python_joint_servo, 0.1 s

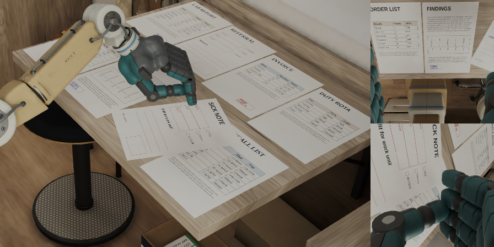R joints 12 22 106 2 -82 35, 595 -406 901, 58 -28 -76, 67 -37 65, 0, tips 0 9 167, 43 24 184, 14 24 184, -14 24 184, -43 24 184. L joints 79 -8 45 12 -116 120, 639 -49 1089, 0 0 -100, 0 -100 0, 156, tips 0 97 180, 43 -93 183, 14 -93 183, -14 -93 183, -43 -93 183. Torso joints 561. Camera -188 -1362 1728, 52 61 -60, 79 -62 5
right.servo_j([0.218, 0.386, 1.849, 0.030, -1.431, 0.613])
right.gripper.move(0.000)
right.move_thumb(0.000, 0.009, 0.167)
right.move_index(0.043, 0.024, 0.184)
right.move_middle(0.014, 0.024, 0.184)
right.move_ring(-0.014, 0.024, 0.184)
right.move_little(-0.043, 0.024, 0.184)
left.servo_j([1.374, -0.138, 0.780, 0.205, -2.025, 2.103])
left.gripper.move(0.156)
left.move_thumb(0.000, 0.097, 0.180)
left.move_index(0.043, -0.093, 0.183)
left.move_middle(0.014, -0.093, 0.183)
left.move_ring(-0.014, -0.093, 0.183)
left.move_little(-0.043, -0.093, 0.183)
torso.move(0.561)

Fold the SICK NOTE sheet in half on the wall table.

right.servo_j([0.238, 0.324, 1.825, 0.006, -1.428, 0.541])
left.servo_j([1.375, -0.138, 0.779, 0.206, -2.025, 2.103])
